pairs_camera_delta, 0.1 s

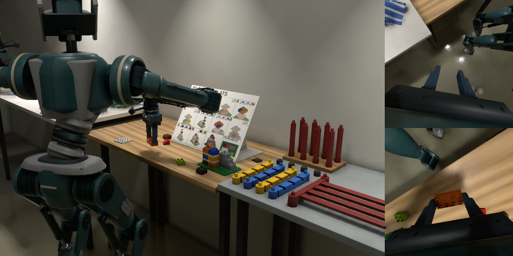R -181 48 1700, 0 96 28, -44 -25 86, 62. L -843 -235 1783, 35 90 25, -4 28 -96, 40. Base. Camera 584, -1 -96 -28

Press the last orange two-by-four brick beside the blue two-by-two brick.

R: position x=+45 y=-10 z=-27 rotation rx=+0.0 ry=-0.5 rz=-0.1 grip=-10 | L: position x=+0 y=+0 z=+0 | base forward=+0 left=+0 turn_left=+0.0
